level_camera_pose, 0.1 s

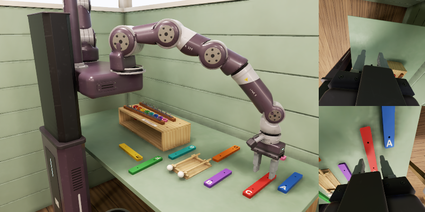R 373 478 751, 0 100 1, 64 1 -76, 47. L -462 281 1428, 0 100 0, 80 0 59, 37. Base. Camera 1298, 0 30 95, 100 0 0
R593620438500600501564501424047 L384570607500600500580500559037 B500500500

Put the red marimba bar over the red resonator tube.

R593622438501600500564500424047
